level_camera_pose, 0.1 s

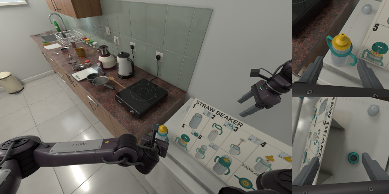R 431 394 353, -27 95 12, 42 0 91, 80. L 63 544 288, 30 65 70, 92 0 -39, 64. Base. Camera 699, 0 68 73, 100 0 0
R608599338473595512542500591080 L516636322530565570592500461064 B500500500

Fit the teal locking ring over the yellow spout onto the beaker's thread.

R619604340484598507543500590080
